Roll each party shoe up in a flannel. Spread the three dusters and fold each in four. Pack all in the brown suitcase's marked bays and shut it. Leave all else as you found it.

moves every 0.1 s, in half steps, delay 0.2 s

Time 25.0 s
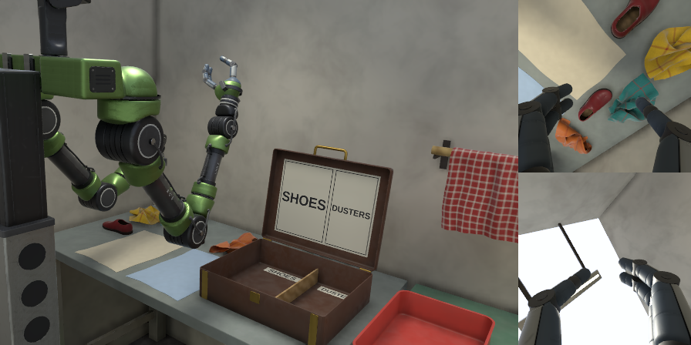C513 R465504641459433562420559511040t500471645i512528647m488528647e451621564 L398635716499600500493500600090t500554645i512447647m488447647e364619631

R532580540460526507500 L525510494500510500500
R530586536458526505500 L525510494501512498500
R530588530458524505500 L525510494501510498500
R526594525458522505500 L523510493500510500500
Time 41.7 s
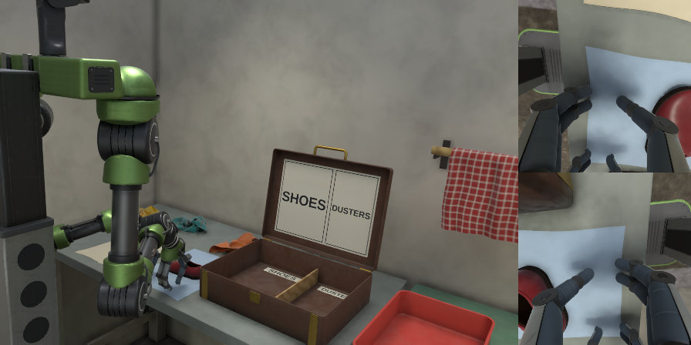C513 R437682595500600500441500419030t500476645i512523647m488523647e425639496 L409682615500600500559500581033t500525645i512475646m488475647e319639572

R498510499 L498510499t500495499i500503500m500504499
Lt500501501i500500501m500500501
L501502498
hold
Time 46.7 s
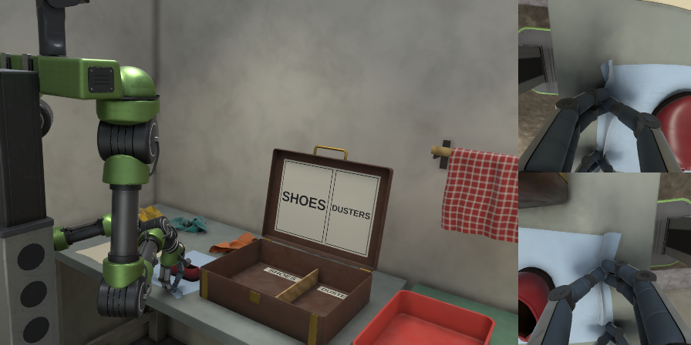C513 R437685596500600501441500419000t500493645i512504646m488505646e425639495 L410686615501600500559500581000t500503642i512501644m488502645e319639571

hold
L498506499i500516491
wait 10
R501500498 L499500502
R503494500 L500492503
R506484502 L502482507500498500500
R508472503 L504472508
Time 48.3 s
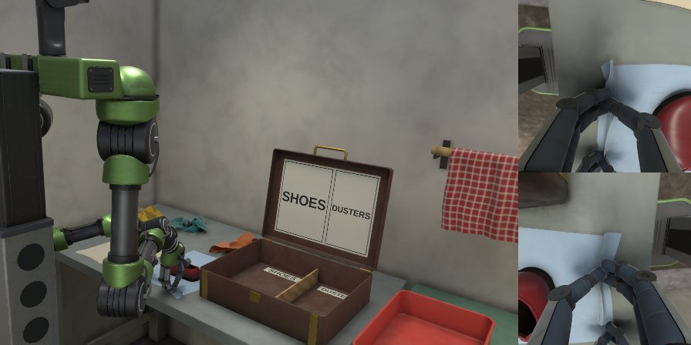C513 R437685596500600500441500419000t500493645i512504646m488505646e425639495 L410686615501600500559500581000t500503642i512501644m488503644e319639571

R508468509 L505468509
R510468510 L507466511
R510470513498500499500 L510468513500500503500
R512470517 L512470517
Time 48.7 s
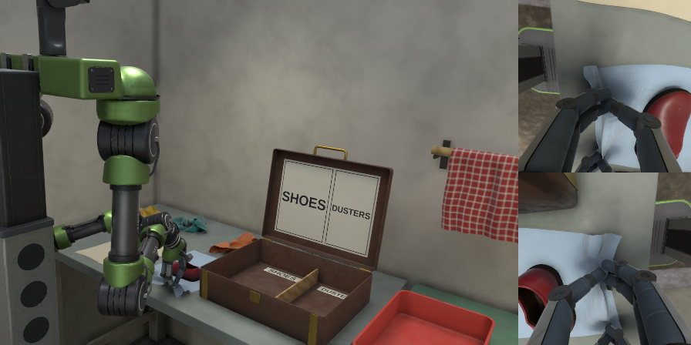C513 R438681597500600500441500419000t500493645i512504646m488504646e425639497 L410681617501600500558500581000t500503642i512501644m488503644e320639572

R514472518 L514472518
R515474519 L513474520m500514491
R514476518 L515474519t500486492i500511494m500510494
R513476520 L515476519t500492495i500506496m500505496
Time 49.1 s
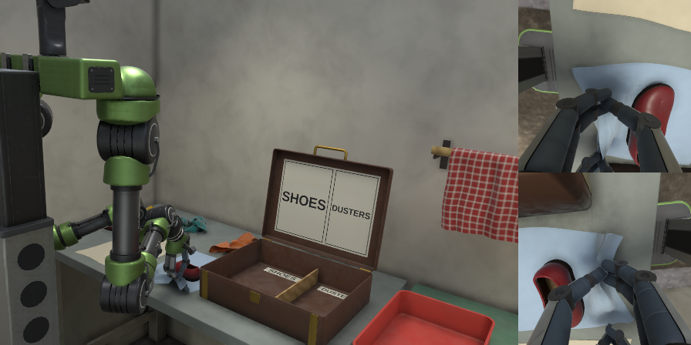C513 R441676600500600499441500419000t500493645i512504646m488504646e425640501 L413676620499600500558501581000t500503642i512501644m488503644e325640573

R512480517 L512480517t500498499i500501499m500500499
R509484512 L507484513t500504501i500497501m500496501
R505490506 L505490506t500505501i500497501m500496501
Lt500504501m500497501
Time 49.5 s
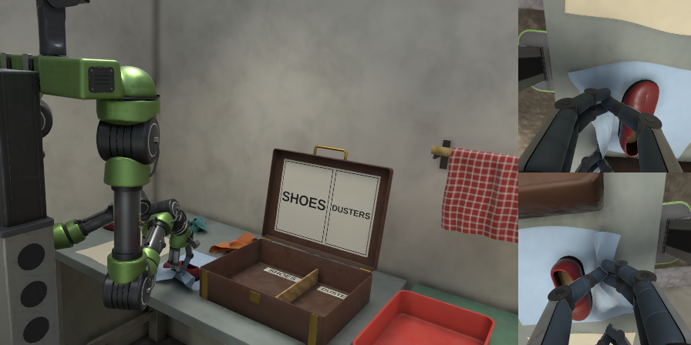C513 R443672603500600499441500419000t500493645i512504646m488504646e425641506 L415672623499600500558501581000t500504642i512499645m488500645e329641575

Li500498501
R498500499
L498500499t500496499i500503499m500503499
Lt500486493i500511494m500511494
Lt500477487i500519490m500519490
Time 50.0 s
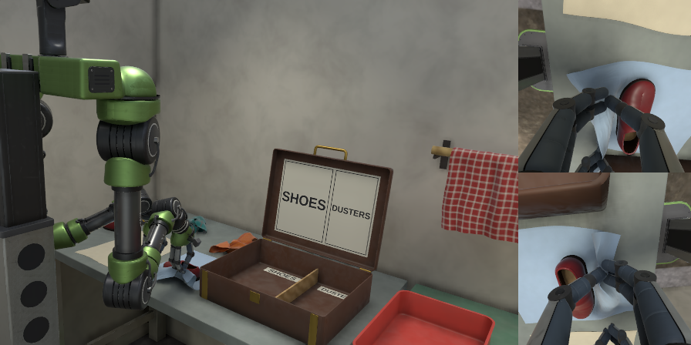C513 R443672604500600499441500419000t500493645i512504646m488504646e425641508 L416671624499600500558500581000t500508643i512497646m488497646e331641575

L498500499t500481489i500516491m500516491
L498502499t500489494i500510495m500510495
Lt500496498i500504498m500504498
Lt500502501i500499500m500499500
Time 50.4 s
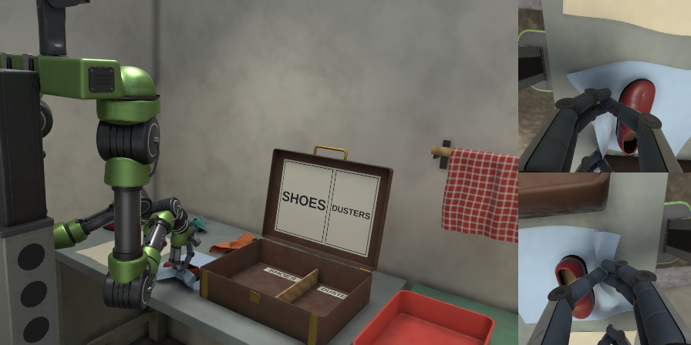C513 R443672604500600499441500419000t500493645i512504646m488504646e425641508 L416672624499600500558500581000t500502641i512500644m488500644e331641575

Lt500506503i500496502m500496502
Lt500505502
Lm500498501
Lt500506502i500496502m500495502
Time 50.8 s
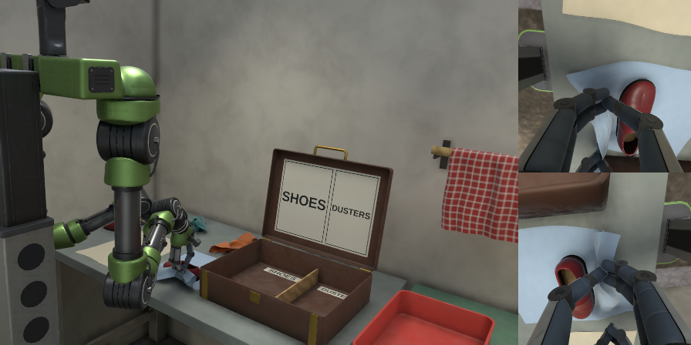C513 R443672604500600499441500419000t500493645i512504646m488504646e425641508 L416672624499600500558501581000t500506643i512498645m488498645e331641575

Lt500516505i500479506m500479506
Lt500541508i500457507m500457507
Lt500552504i500438501m500439501
Lt500548499i500455498m500455498
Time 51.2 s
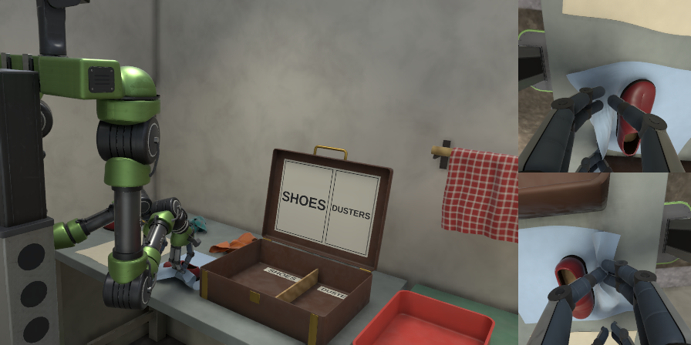C513 R443672604500600499441500419000t500493645i512504646m488504646e425641508 L416672624499600500558501581013t500517646i512487650m488487650e331641575

Lt500533494i500472496m500472496
Li500483494m500483494
Lt500508497i500489496m500489496
Li500493497m500493497
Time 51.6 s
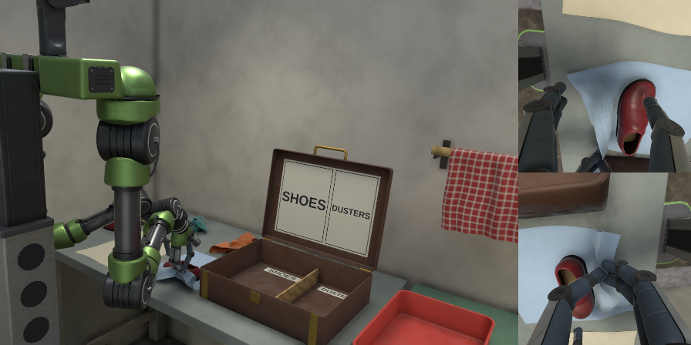C513 R443672604500600499441500419000t500493645i512504646m488504646e425641508 L416672624499600500558501581119t500570648i512435651m488435650e331641575

Lt500493499i500506498m500506498
R497500498 L498498496t500488499i500511499m500511499
R496502495 L496498495m500510499
R493504492 L496498492t500489499i500510499m500510499
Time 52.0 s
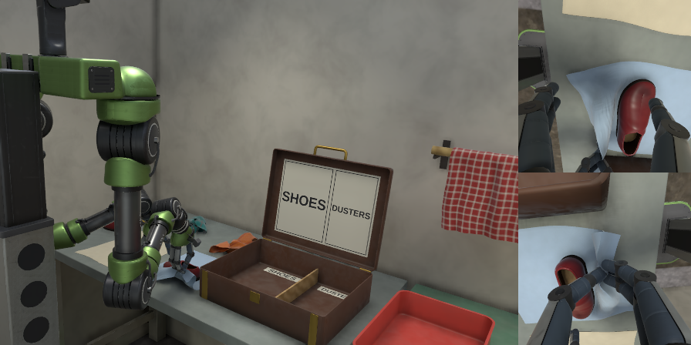C513 R443672604500600499441500419000t500493645i512504646m488504646e425641508 L416672624499600500558501581124t500571646i512431648m488431647e331641575

R493506492 L495500491t500488500i500511500m500512500
R493506492 L495500491t500487500i500512500m500512500
R493506492 L495500491t500487500i500512500m500513500
R493506492 L495500491t500488500i500512500m500512500
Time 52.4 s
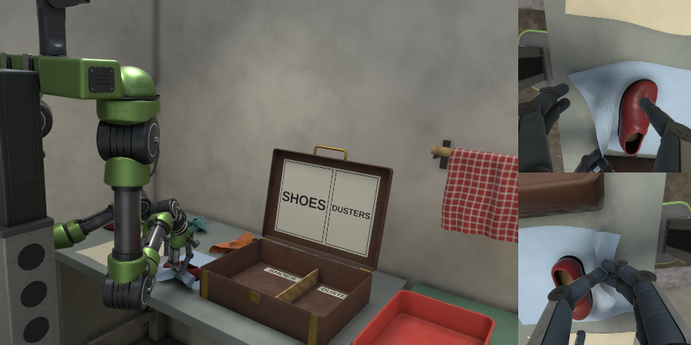C513 R443673603500600499441500419000t500493645i512504646m488504646e425641506 L415672623499600500558501581095t500556645i512444647m488445646e330641575

R493506492502500501500 L494500488t500488500i500512500m500512500
R493508492 L494500488t500488500i500512500m500512500
R493508492 L493500489501500498500t500488500i500512500m500512500
R493506492 L495500491t500488500i500512500m500512500
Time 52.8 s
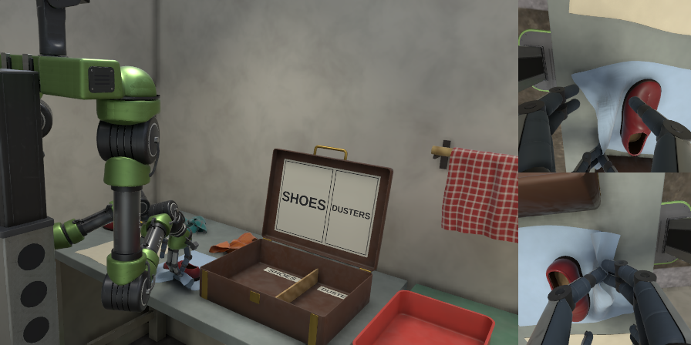C513 R442674602500600500441500419000t500493645i512504646m488504646e425640505 L414672621499600500558500581067t500542645i512458647m488459646e328641575

R493506492 L495500491t500488500i500512500m500512500
R493506492 L495500491t500497500i500503500m500502500
R493506492 L495500491t500488497i500510498m500509498
R493506492 L495502491t500499500i500501500m500501500
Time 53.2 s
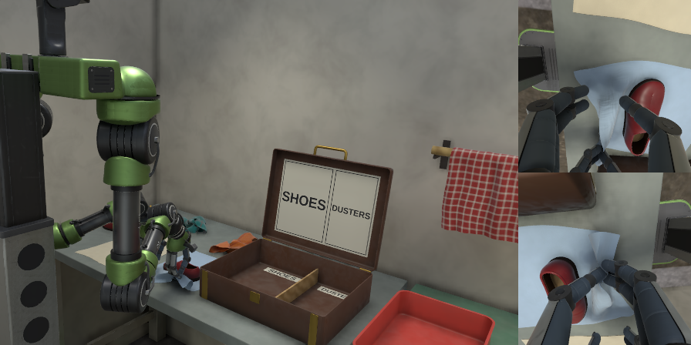C513 R441675601500600500441500419000t500493645i512504646m488504646e425640503 L413672620500600500558500581039t500528645i512471647m488472647e327640574

R493508492 L495502491t500489497i500509498m500509498
R493508492 L495502491t500502501i500501501m500501501
R493508492 L495502491t500495499i500504499m500504499
R493508492 L495504491t500505502i500498501m500498501
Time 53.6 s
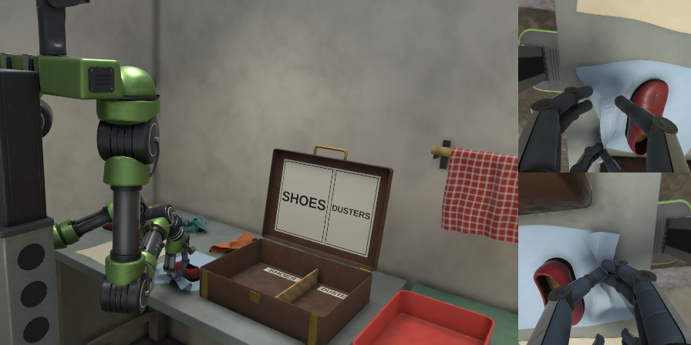C513 R440677600500600500441500419000t500493645i512504646m488504646e425640502 L413673619500600500558500581028t500521644i512477646m488477646e325640574

R495508494 L495504491
R495508494 L496504492498500499500i500498501
R495506494 L496504492
R493508492 L496506492
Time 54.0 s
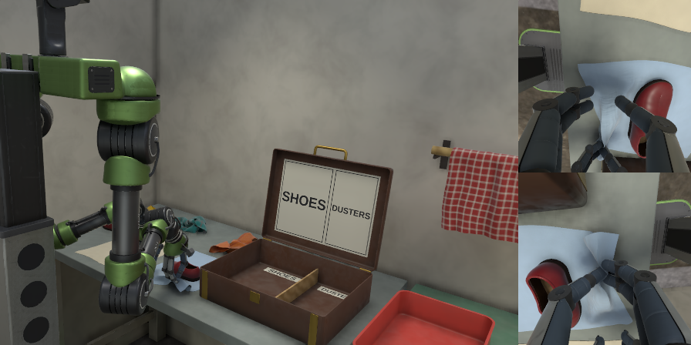C513 R439678599500600500441500419000t500493645i512504646m488504646e425640500 L412673617500600500558500581031t500524645i512477646m488477646e324640573

R492508494 L496506492
R492508494 L496508492
R495508494 L496508492
R495508494 L496508492
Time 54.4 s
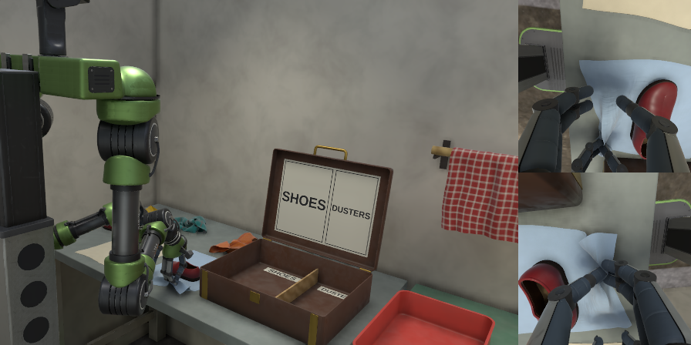C513 R438680598500600500441500419000t500493645i512504646m488504646e425640499 L411674616501600500558500581032t500525646i512476647m488476646e323640573

R495508494 L498506493
R495508494 L498506493
R495508494 L498506493
R496508495 L496506492
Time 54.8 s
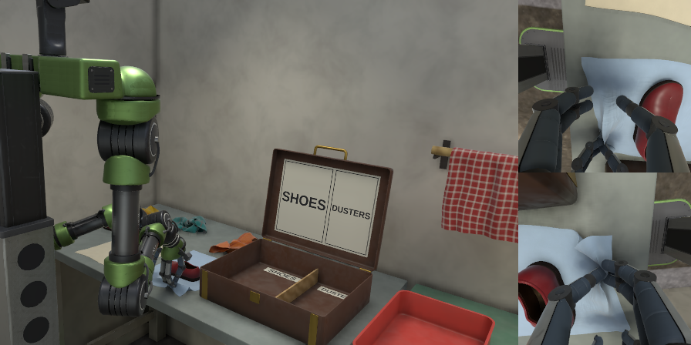C513 R437681597500600500441500419000t500493645i512504646m488504646e425640498 L411676615500600500558500581032t500525646i512476647m488476646e321640573

R495508496 L496506495
R495506496 L496504495
R495504496
hold
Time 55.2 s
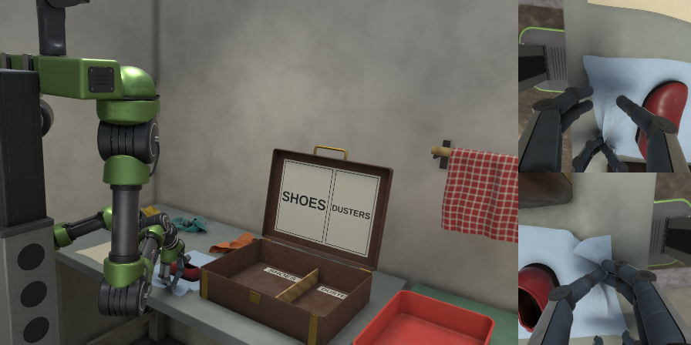C513 R436683596500600500441500419000t500493645i512504646m488504646e425639497 L411677614501600500558500581032t500525646i512476647m488476646e320639572

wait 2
L498504499
L498510499
L497518500
L494522501
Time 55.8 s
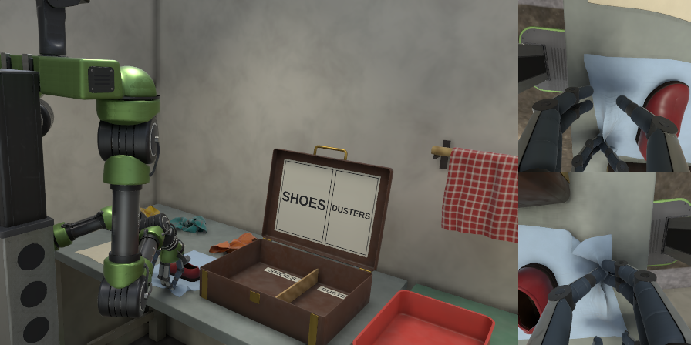C513 R436683596500600500441500419000t500493645i512504646m488504646e425639496 L410677614501600500558500581032t500525646i512476647m488476646e320639572

L494526501502500501500
L494526501
L497522500
L497516500
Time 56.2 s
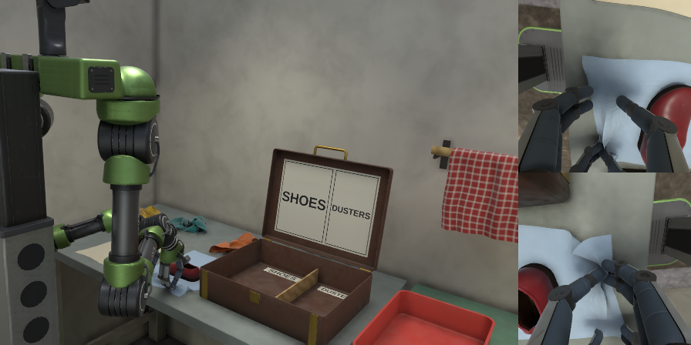C513 R436683596500600500441500419000t500493645i512504646m488504646e425639496 L410681614500600500558500581032t500525646i512476647m488476646e319639572

hold
L498504499
hold
hold
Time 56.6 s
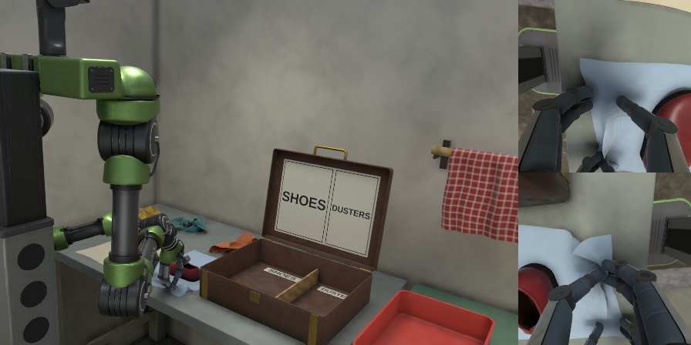C513 R436683596500600500441500419000t500493645i512504646m488504646e425639496 L409684614500600500558500581032t500525646i512476647m488476646e319639572

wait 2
L498500499
L498502499
L498506499
L500506500
L500508500
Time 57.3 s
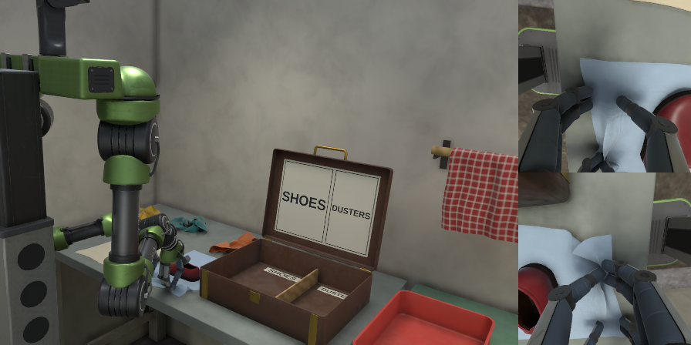C513 R436683596500600500441500419000t500493645i512504646m488504646e425639496 L409685614500600500558500581032t500525646i512476647m488476646e318639572

hold
L498504499
hold
hold
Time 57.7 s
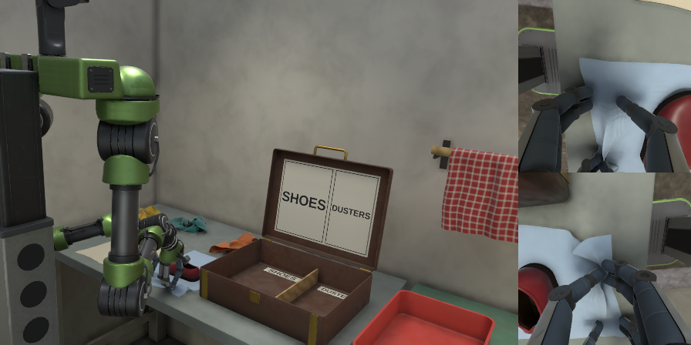C513 R436683596500600500441500419000t500493645i512504646m488504646e425639496 L409685615500600500558500581032t500525645i512476646m488476646e319639572

hold
Lm500499501
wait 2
L500504500t500495500i500505500m500504500
L502504501
L503504502t500495500m500505500
L502504504t500495500i500504500m500504500
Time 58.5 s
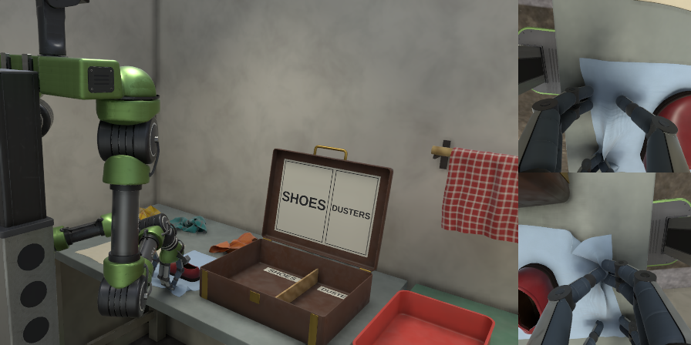C513 R436683596500600500441500419000t500493645i512504646m488504646e425639496 L409685614500600500558500581031t500524645i512476646m488477646e319639572

L504504505t500495500i500504500m500504500
L504504505t500495500i500504500m500504500
L502504504t500495500i500504500m500504500
L502504504t500496500i500504500m500504500
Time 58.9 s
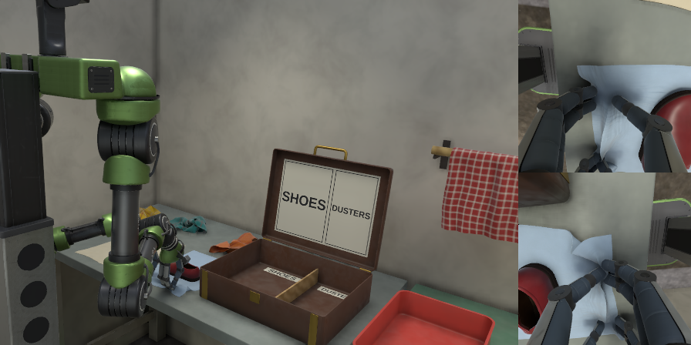C513 R436683596500600500441500419000t500493645i512504646m488504646e425639496 L410685615500600500558500581020t500518645i512482646m488482646e319639572

L502504504t500496500i500504500m500504500
L502504504t500496500i500504500
L502504504t500496500i500504500m500504500
L502504504t500496501i500504501
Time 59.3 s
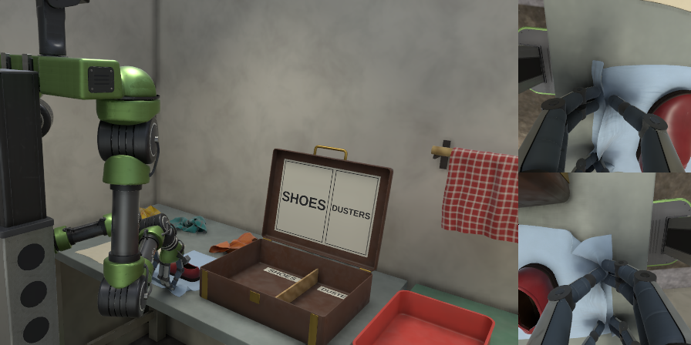C513 R436683596500600500441500419000t500493645i512504646m488504646e425639496 L411685616500600500558500581010t500513645i512486646m488486646e320639572

L502504504t500496501i500504501m500504501
Lt500496500i500504500
Lt500495500i500505500m500504500
L498506499t500494500i500506500m500506500
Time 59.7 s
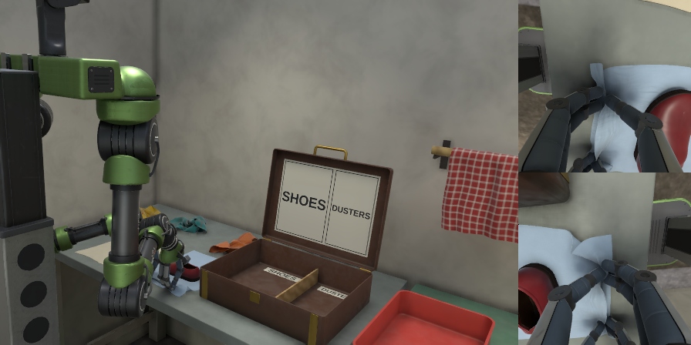C513 R436683596500600500441500419000t500493645i512504646m488504646e425639496 L412685617500600500558500581002t500508646i512490647m488489646e321640572

Lt500499500
Li500507499m500507499
Lt500493497i500506498m500506498
Lt500487495i500508496m500508496
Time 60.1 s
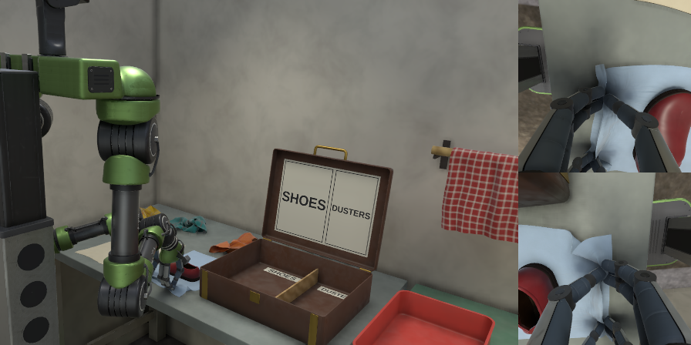C513 R436683596500600500441500419000t500493645i512504646m488504646e425639496 L412685617500600500558500581000t500507647i512492648m488491648e322640572

Lt500482492i500511494m500512494
hold
hold
hold
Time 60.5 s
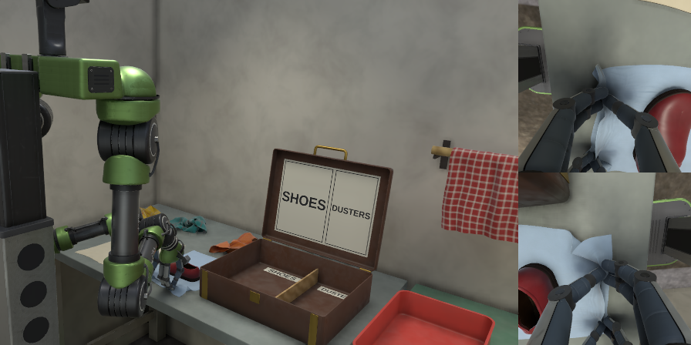C513 R436683596500600500441500419000t500493645i512504646m488504646e425639496 L412685617500600500558500581000t500505646i512497646m488491647e322640572

R502492501 L497500500
R505484504 L498492503
R508474509 L501480508
R511466511 L504470511500502500500
R512462514 L507464513
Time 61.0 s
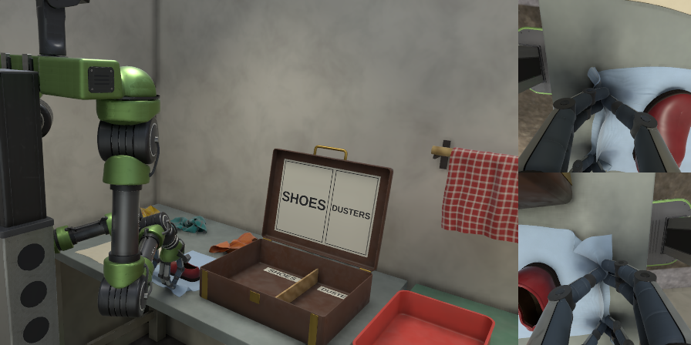C513 R436682596500600500441500419000t500493645i512504646m488504646e425639497 L412684618500600500558500581000t500504646i512497645m488492647e322640572

R515462517 L508464516
R515466519 L510468520
R517468523 L513470523
R519470525 L513474525
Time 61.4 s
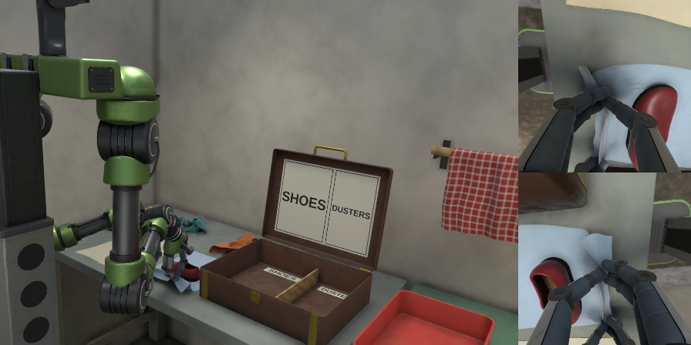C513 R439676599500600500441500419000t500493645i512504646m488504646e425640500 L413679620500600500559500581000t500504646i512497645m488492647e324640573

R522472527 L515476527
R522476527 L516480528
R522480530 L518484529
R524486531 L520488530
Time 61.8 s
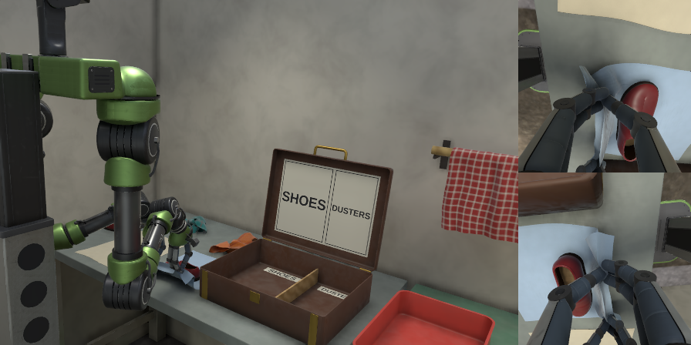C513 R442671604500600500441500419000t500493645i512504646m488504646e425641507 L416674625500600500559500581000t500504646i512497645m488492647e329641575

R526490532 L520492530
R526494532 L521496532
R524498534 L521500532
R524504534 L520506530
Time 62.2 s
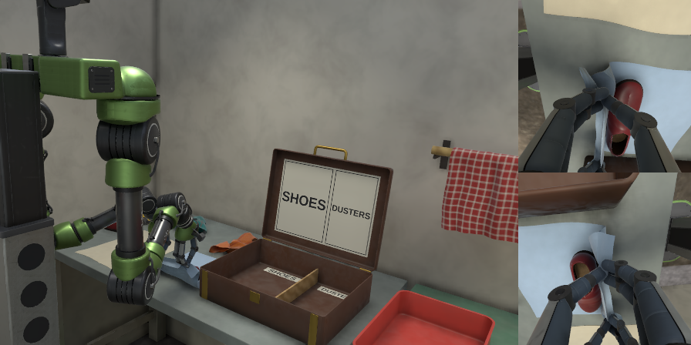C513 R447668609500600500441500419000t500493645i512504646m488504646e425641514 L419672630500600500559500581000t500504646i512497645m488492647e335641577

R526508532 L520508530
R526512532 L521512529
R525514530 L521512529
R520514526 L517512523
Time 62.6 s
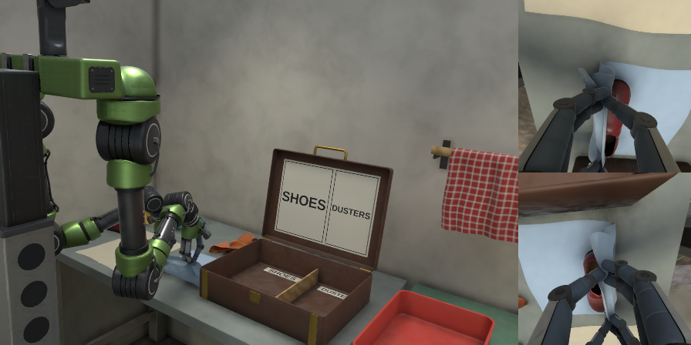C513 R451669616500600500441500419000t500493645i512504646m488504646e426641520 L423673636500600500559500581000t500504646i512497645m488492647e340641580

R514512518 L511510519
R507506511
hold
hold
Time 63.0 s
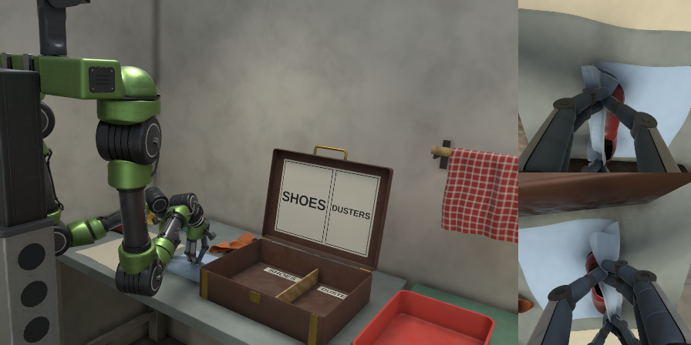C513 R454672620500600500441500419000t500493645i512504646m488504646e427640524 L426675640500600500559500581000t500504646i512497645m488492647e344640583

L498500499
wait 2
R501500498 L498502499
R502502501 L500504500
R503502502 L502506501500498500500
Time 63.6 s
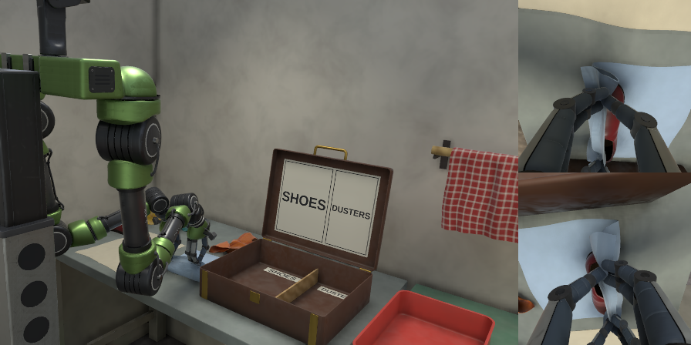C513 R454672621500600500441500419000t500493645i512504646m488504646e428640525 L427675640500600500559500581000t500504646i512497645m488492647e344640583

R505504504 L503508502
R504504505 L505508504
R504504505 L505508504
R504504505 L505506504
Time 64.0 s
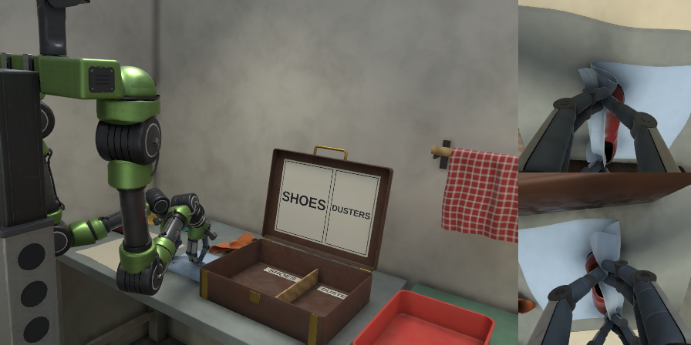C513 R455672621500600500441500419000t500493645i512504646m488504646e428640526 L427676641500600500559500581000t500504646i512497645m488492647e345640583

L503506502
hold
hold
hold
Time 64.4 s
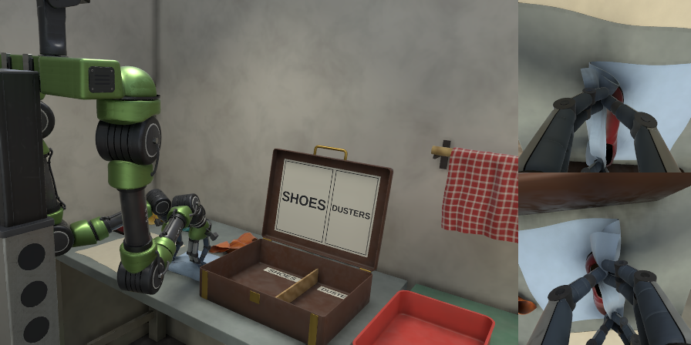C513 R456673622500600500441500419000t500493645i512504646m488504646e428640527 L428678642500600500558500581000t500504646i512497645m488492647e346640584

hold
Rt500526484i500480489m500480489 Lt500487493i500507497m500511495
Rt500514491i500491494m500491494 Lt500497496i500498499m500503497
Rt500493499i500511500m500511500 Lt500514499i500484501m500489499
Rt500481501i500523501m500523501 Lt500523500i500477501m500481500
Rt500476501i500525501m500525501 Lt500525501m500479501
Rt500481502i500518501m500518501 Li500485501m500486501
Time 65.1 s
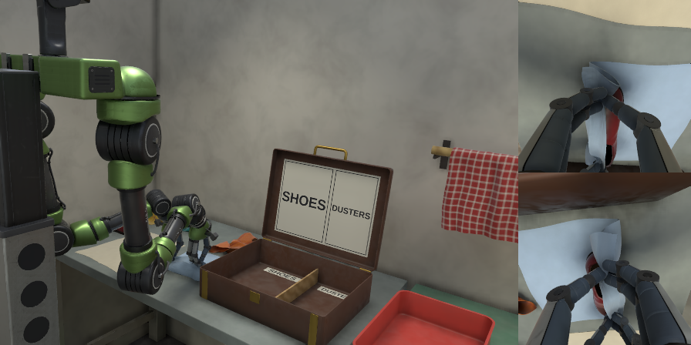C513 R456673622500600500441500419000t500492643i512507645m488508645e428640527 L428678642500600500558500581002t500509644i512491645m488488646e346640584

Rt500491500i500508500m500508500 Lt500507500m500494500
Rt500498500i500502500m500502500 Lm500499500
hold
Rm500499500
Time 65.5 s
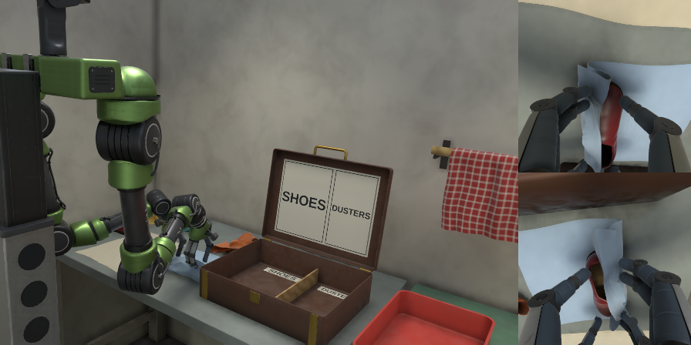C513 R456673622500600500441500419041t500470645i512528647m488529647e428640527 L428678642500600500558500581040t500529645i512473647m488472647e346640584

hold
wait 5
R499500502 L500500500
R499502504 L504502501
R503502510 L508504503
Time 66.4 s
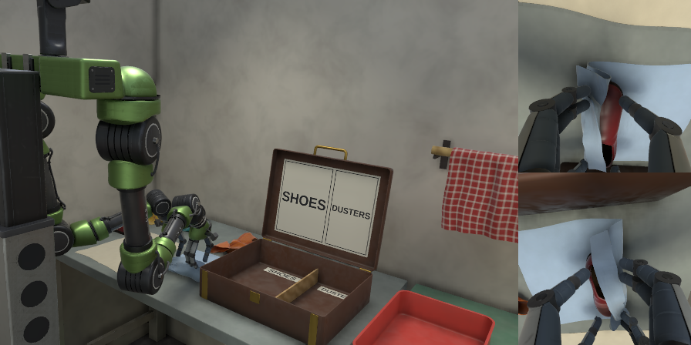C513 R456673622500600500441500419040t500471645i512528647m488528647e428640527 L428678642500600500558500581041t500529645i512472647m488472647e346640584

R506502512 L511504509
R507500513 L511502511
R509498515 L510500513
R509498515 L510498513
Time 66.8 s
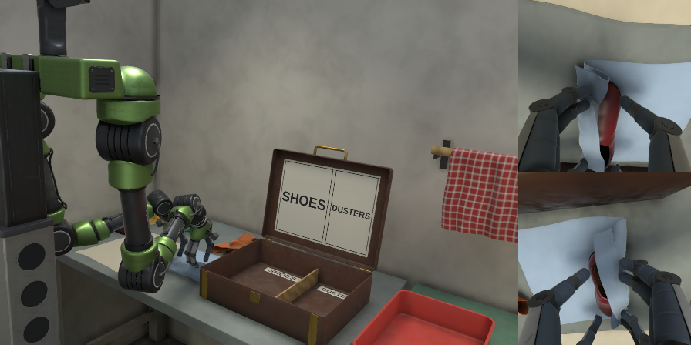C513 R456673624500600500441500419040t500471645i512528647m488528647e428640528 L430679643500600500558500581041t500529645i512472647m488472647e347640584

R509496515 L512496514
R510498513 L512496514
R510498513 L511498516m500501500
R510498513 L511498516
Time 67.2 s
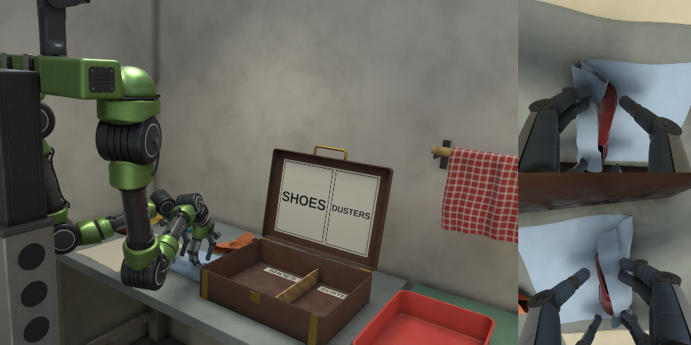C513 R458673627500600500441500419040t500471645i512528647m488528647e429639531 L432678645500600500558500581041t500529645i512472647m488471647e349639586

R509498515 L509498515
R510498513 L510498513
R510500513 L510498513
R507498511i500499500 L509498512
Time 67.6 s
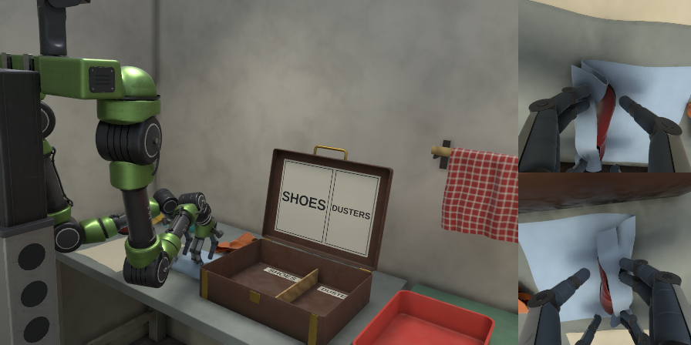C513 R460673630500600500441500419041t500471645i512529647m488528647e430638534 L434678648500600500558500581041t500529645i512472647m488472647e352639588

R505498509 L505498509
Lm500501500
L502498501
hold
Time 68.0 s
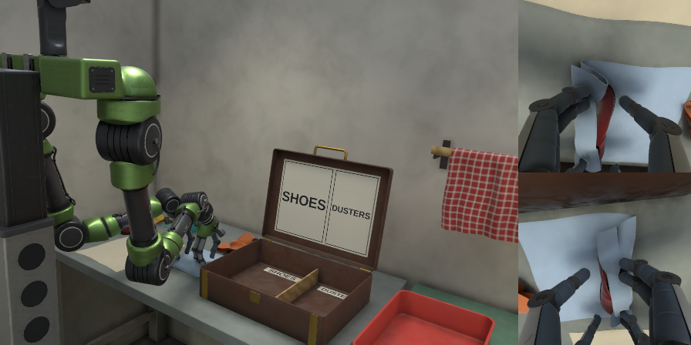C513 R461673632500600500441500419040t500471645i512528647m488528647e431638536 L435678650500600500558500581041t500529645i512472647m488472647e354638589

hold
hold
Lm500501500
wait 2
Lm500502499
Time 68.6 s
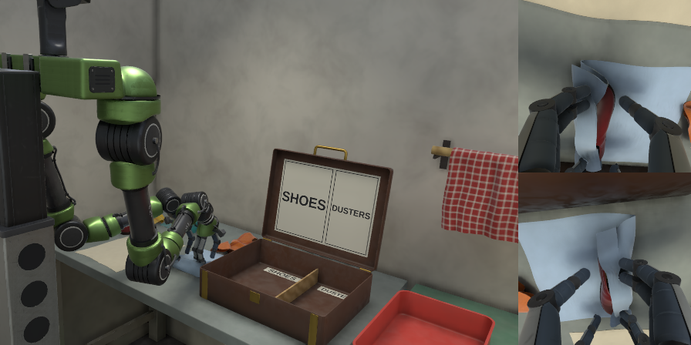C513 R461673632500600500441500419040t500471645i512528647m488528647e431638536 L435678651500600500558500581041t500529645i512472647m488472647e354638590

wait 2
Lm500501500
Lm500499501
R500500497 L498500496
R495500494 L496500492
R491500488 L493500487
R486500482 L489498481m500499500
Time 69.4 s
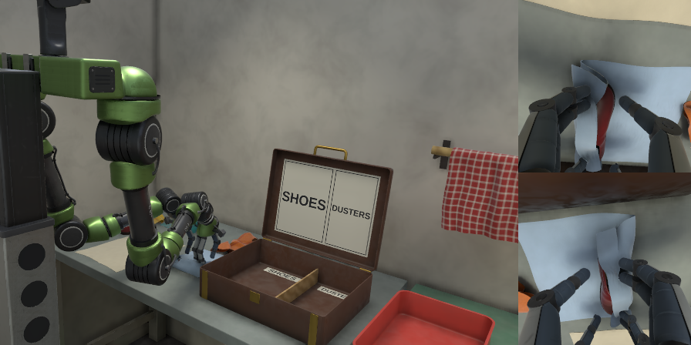C513 R461673632500600500441500419040t500471645i512528647m488528647e431638536 L435678650500600500558500581040t500529645i512472647m488473647e354638590

R483500477 L487498475
R480500474501500498500 L485498473
R478500473 L484498472
R480500474 L484500472
